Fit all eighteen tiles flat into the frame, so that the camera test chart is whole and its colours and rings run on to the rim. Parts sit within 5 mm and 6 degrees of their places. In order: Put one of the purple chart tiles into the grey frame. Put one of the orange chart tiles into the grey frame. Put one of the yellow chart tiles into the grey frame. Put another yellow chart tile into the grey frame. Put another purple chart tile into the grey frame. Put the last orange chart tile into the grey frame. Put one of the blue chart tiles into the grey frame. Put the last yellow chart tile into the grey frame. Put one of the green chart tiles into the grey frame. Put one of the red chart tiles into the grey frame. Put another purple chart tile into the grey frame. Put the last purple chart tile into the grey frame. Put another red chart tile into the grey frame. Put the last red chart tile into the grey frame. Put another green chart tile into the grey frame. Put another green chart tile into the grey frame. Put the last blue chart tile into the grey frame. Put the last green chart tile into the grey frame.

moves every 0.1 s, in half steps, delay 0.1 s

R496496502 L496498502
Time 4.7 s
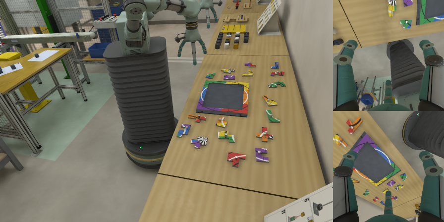C536 R521623532500600500498500600142t500418647i571541647m429541647e459542504 L552607623500600500502500400142t500582647i571459647m429459647e517558684

B501500498
B502500492
R499498503 B504500483
B506500474
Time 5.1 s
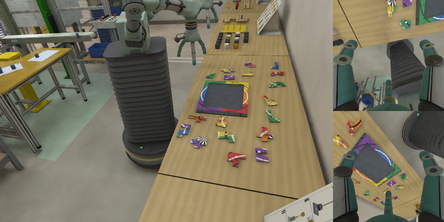C536 R519622530500600500500500600142t500418647i571541647m429541647e457542504 L552607621500600500500500400142t500582647i571459647m429459647e519558682

B508500466
B510500458
B512501450
B513501443
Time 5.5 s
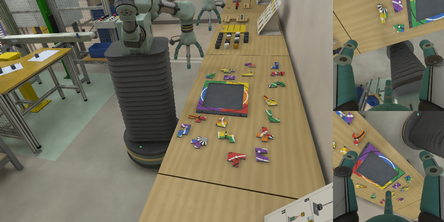C536 R512623520500600500512500599142t500418647i571541647m429541647e447542501 L555607606500600500488500401142t500582647i571459647m429459647e530558672

B514500436
B516499430
B518500425
B519500421
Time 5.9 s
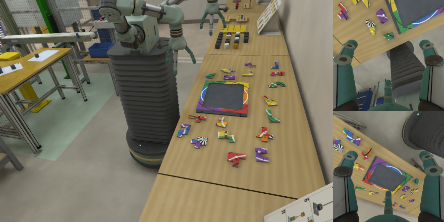C536 R496623506500600500531500595142t500418647i571541647m429541647e429542500 L555607582500600500469500405142t500582647i571459647m429459647e543558651

B519500418
B520499415
B520500413
L497496504 B521500412
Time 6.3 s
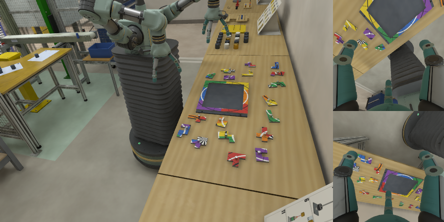C536 R474623493500600500553500585142t500418647i571541647m429541647e408542503 L550607553500600500447500415142t500582647i571459647m429459647e554558623

B521500412
B521499413
B520499415
B519500418
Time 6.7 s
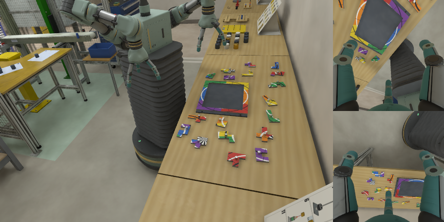C536 R449623485500600500572500569142t500418647i571541647m429541647e387542512 L537607525500600500428500431142t500582647i571459647m429459647e558558591

B518500421
B517500426
B516500431
B515500437
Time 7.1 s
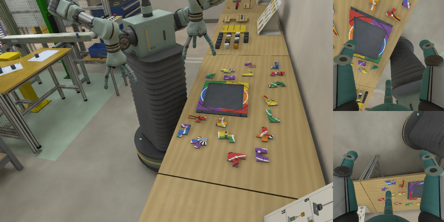C536 R426623484500600500585500552142t500418647i571541647m429541647e371542523 L520607504500600500415500448142t500582647i571459647m429459647e556558564

B514500443
B512500450
B510500458
B508500466
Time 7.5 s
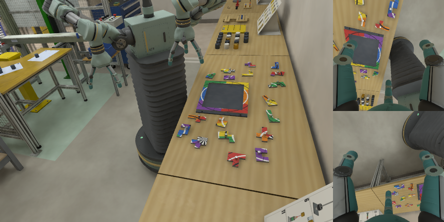C536 R412623485500600500591500541142t500418647i571541647m429541647e363542531 L508607492500600500409500459142t500582647i571459647m429459647e552558550

B506500475
B503500483
hold
hold
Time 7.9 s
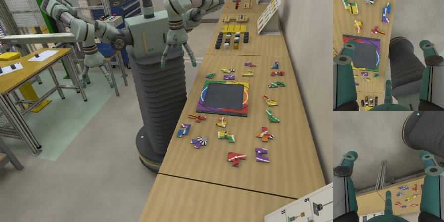C536 R405623487500600500594500534142t500418647i571541647m429541647e359542536 L501607488500600500406500466142t500582647i571459647m429459647e548558540

hold
hold
hold
hold
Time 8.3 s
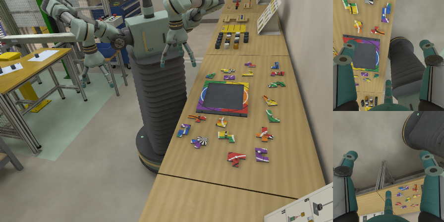C536 R405623487500600500594500534142t500418647i571541647m429541647e359542537 L501607488500600500406500466142t500582647i571459647m429459647e548558540

hold
hold
L512508516500496500500t500497500i498501500m502501500
L526520530500490500500t500489500i490506500m510506500
L548538552500482500500t500488500i490506500m510506500
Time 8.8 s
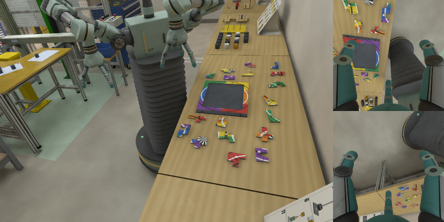C536 R404623487500600500594500534142t500418647i571541647m429541647e359542537 L502608489500600500406500465142t500580647i570460647m431460647e550559541

L566554570498474501500t500490500i490505500m510505500
L583568586498468501500t500493500i491505500m509505500
L591576598500464500500t500494500i490506500m510506500
L595578602501462502500t500495500i491506500m509506500
